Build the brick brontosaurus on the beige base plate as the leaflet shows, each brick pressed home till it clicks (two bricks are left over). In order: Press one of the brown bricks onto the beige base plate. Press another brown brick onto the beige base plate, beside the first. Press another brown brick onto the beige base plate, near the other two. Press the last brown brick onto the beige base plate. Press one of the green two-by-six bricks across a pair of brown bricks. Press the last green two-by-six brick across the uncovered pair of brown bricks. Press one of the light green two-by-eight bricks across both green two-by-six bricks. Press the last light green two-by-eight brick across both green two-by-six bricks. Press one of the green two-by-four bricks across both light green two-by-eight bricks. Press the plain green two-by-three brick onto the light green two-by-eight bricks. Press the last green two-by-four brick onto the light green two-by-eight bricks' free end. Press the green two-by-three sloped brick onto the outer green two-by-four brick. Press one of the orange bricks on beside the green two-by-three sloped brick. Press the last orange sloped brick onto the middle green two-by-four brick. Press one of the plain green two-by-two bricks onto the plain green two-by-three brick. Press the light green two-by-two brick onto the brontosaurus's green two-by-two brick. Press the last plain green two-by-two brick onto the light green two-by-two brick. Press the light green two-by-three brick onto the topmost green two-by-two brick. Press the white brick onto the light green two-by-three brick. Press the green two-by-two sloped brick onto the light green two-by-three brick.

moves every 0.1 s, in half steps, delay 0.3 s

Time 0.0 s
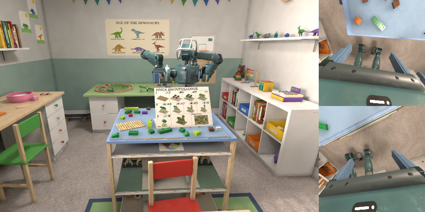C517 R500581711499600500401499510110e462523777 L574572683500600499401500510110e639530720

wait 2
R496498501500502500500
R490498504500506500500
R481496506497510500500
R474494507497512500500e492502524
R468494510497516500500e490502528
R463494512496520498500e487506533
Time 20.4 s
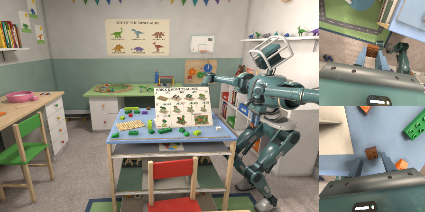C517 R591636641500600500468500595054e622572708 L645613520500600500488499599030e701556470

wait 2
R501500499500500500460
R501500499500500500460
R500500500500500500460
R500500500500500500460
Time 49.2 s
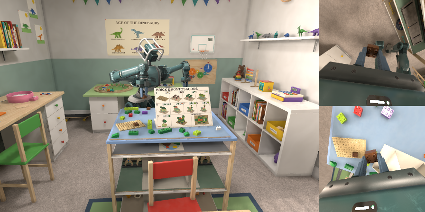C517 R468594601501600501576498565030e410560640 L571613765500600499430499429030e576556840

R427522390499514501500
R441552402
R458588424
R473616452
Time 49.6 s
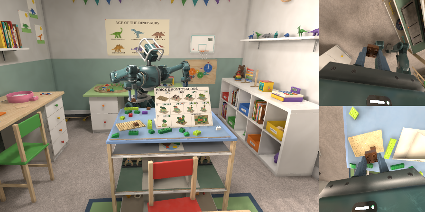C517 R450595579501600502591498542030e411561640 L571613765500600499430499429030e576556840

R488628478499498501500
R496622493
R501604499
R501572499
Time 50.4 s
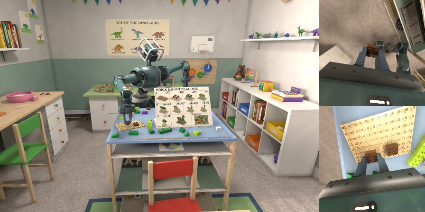C517 R442633566500600501591500542030e418568636 L571613765500600500430499429030e576556840

R500500500500500500500
hold
hold
R501500499
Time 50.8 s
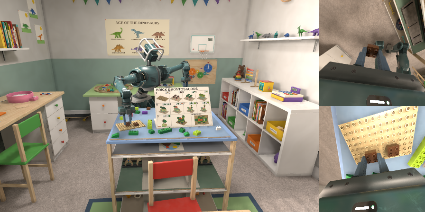C517 R442633566500600501591499542030e419570636 L571613765500600500430499429030e576556840

hold
R501502499
hold
hold
hold
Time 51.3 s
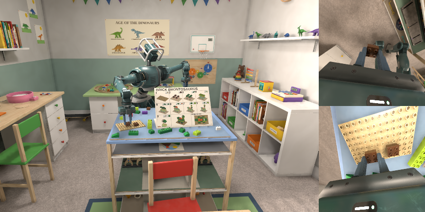C517 R442633566500600501591499542030e419570636 L571613765500600500430499429030e576556840

R499502499499500501500
R497504497
R499508499
R500510500
R500510500
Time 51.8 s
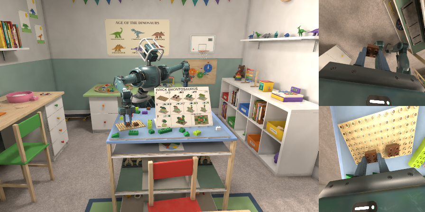C517 R442634566500600501591500542030e419570636 L571613765500600500430499429030e576556840

R500510500
R500514500
R500518500
R500522500
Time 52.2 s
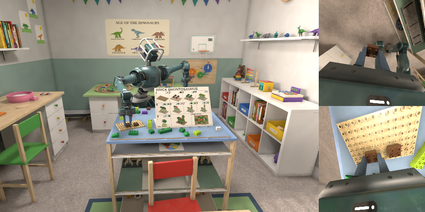C517 R441636565500600500591500542030e419570635 L571613765500600500430499429030e576556840

R500524500
hold
hold
R500510500500500500500
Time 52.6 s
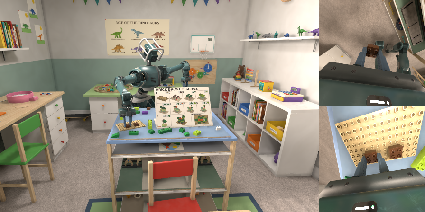C517 R441637565499600500591501542030e419571635 L571613765500600499429499429030e576556840

R499502499499500501511
R499498499
hold
hold
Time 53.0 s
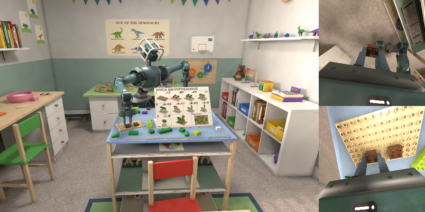C517 R441637565500600500591501542030e419571635 L571613765500600499430499429030e576556840

R500492500
R500456500499498499500
R500414500
R499384501500494500500
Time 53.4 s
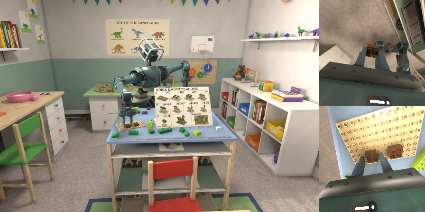C517 R441637565499600499591501542041e419571636 L571613765500600500430499429030e576556840

R499372501500492503513
R499366501500492503500
R501366507501492501500
R509370519500492500500
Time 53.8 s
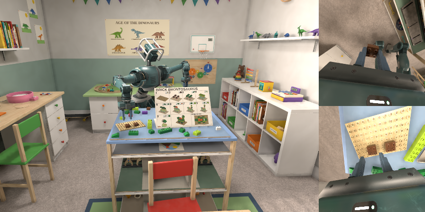C517 R441622565500600499590501544041e417567636 L571613765500600500430500429030e576556840

R520378536499492501500e507452507
R534398561500492503500
R548420583501490501500e471478518
R558454599501492501500e460488518
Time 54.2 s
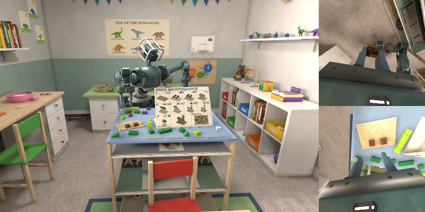C517 R442594567500600499587501549054e421559636 L571613765500600500430500429030e576556840

R563482608501492501500e458492519
R573500610501492501500e471498513
R581504607503492500500e490498507
R586506603503492500500e509496498
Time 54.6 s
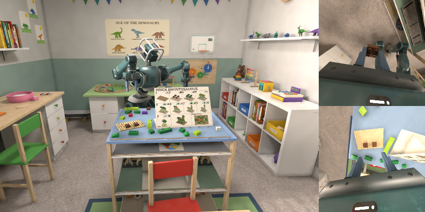C517 R453577583500600498583501555054e416553640 L571613765500600500430499429030e576556840

R590506599503490500500
R593506596501490499500
R597506595501492499500
R600506593503492500500e555454498
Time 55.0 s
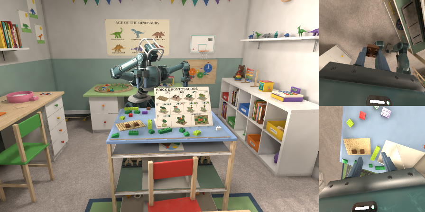C517 R469576605499600498580502560054e413553641 L571613765500600500430500429030e576556840

R603506590503490500500e566448502
R605506589503490497500e575448505
R606506584503490497500e584452510
R609506582503492500500e594454514
